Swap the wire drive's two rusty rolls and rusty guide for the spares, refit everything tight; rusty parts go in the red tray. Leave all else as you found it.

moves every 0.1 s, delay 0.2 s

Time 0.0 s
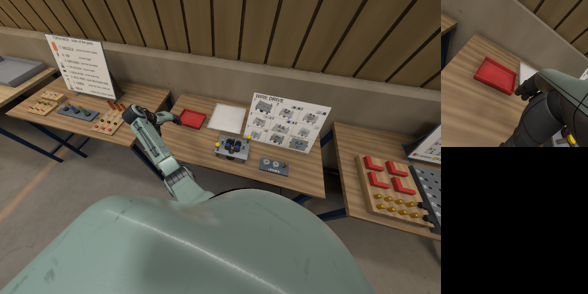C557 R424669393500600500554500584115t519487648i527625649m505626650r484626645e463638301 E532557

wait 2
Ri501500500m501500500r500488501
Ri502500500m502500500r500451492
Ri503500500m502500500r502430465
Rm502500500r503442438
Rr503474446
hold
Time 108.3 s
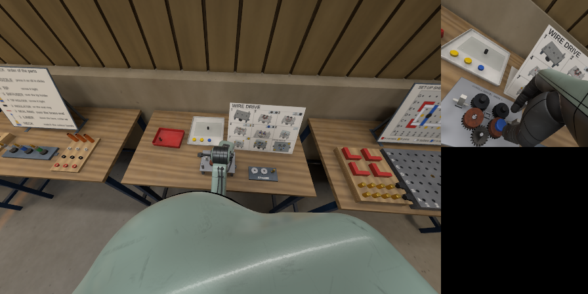C556 R505683359500600500526500597014t519532649i521580650m508552589r486548579e496666252 E474556

R500515500
R500520500
R500520500
R500517499
R500513499
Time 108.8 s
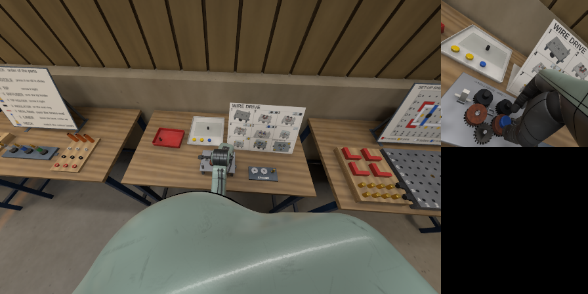C556 R505690359500600500526500597014t519532649i521580650m508552589r486548579e496666250 E474556

hold
R500502500
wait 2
Rt500503500i500498500
Rt500506500i500495500
Rt500506500i500495500
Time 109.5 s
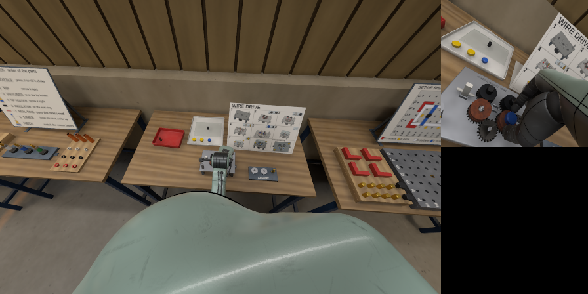C556 R505694359500600500526500597014t519532649i521580650m508552589r486548579e496666248 E474556

Rt500506500i501494500
Rt500507498i501492498
Rt502523492i504477492m500500497r500501498
Rt504537484i506464484m500500496r500500496
Rt505541481i508460480
Rt505541481i507459480m500500496r500500497
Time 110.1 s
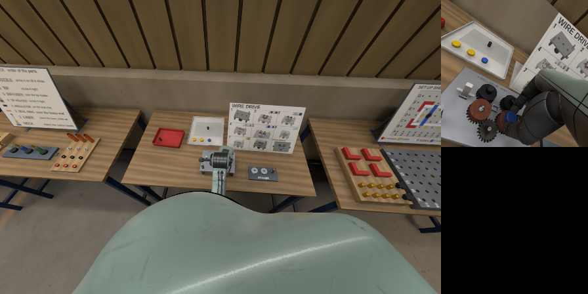C556 R505694359500600500526500597005t520539649i522575650m508552587r486549577e496666247 E474556

R500499501500495500500i507459479m500500496r500500497
R500499500500490500500m500500496r500501497
R500499500500487500500i508459480m500500496r500501497
R500499501500485500500m500500496r500501497
R499500501500482500500
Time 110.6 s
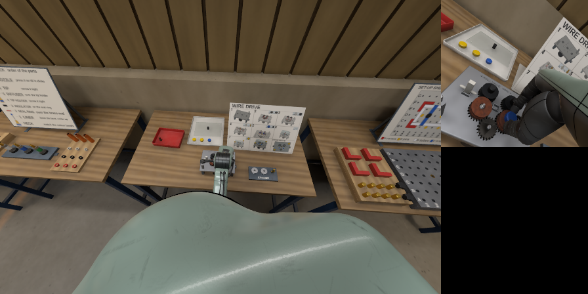C556 R505694359500600500517500599005t521540649i521575650m508552582r486549573e496666247 E474556

R499499501500479500500t501541481m500501497r500501497
R499499501500477500500
R499500500500475501500
R499500500500472501500m500501499r500501499
R499500501499468500500
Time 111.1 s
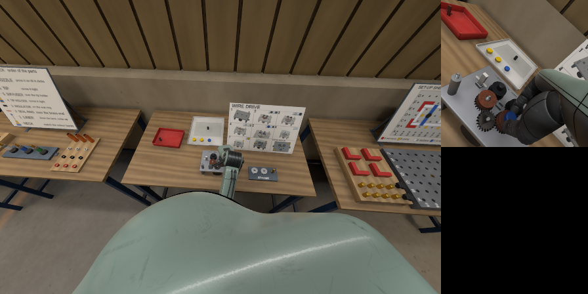C556 R505694359501600500479500598005t523539649i521575650m508554577r486551568e496666251 E474556

R499499501499464500500
R499499501499462500500
R500499501500473501500
hold
hold
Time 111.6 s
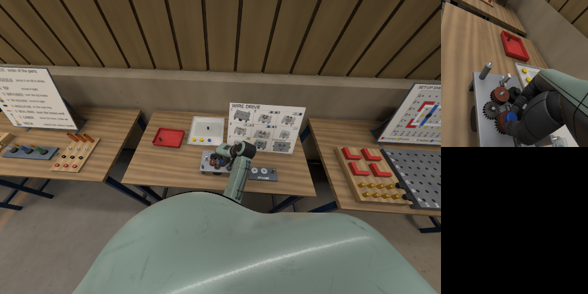C556 R505694359501600500426500567006t518539649i521574650m508554576r486551568e502664264 E474556

Rt505536485i507465484
Rt502516495i503484495
Rt501500500i500501500
Rt500499500
hold
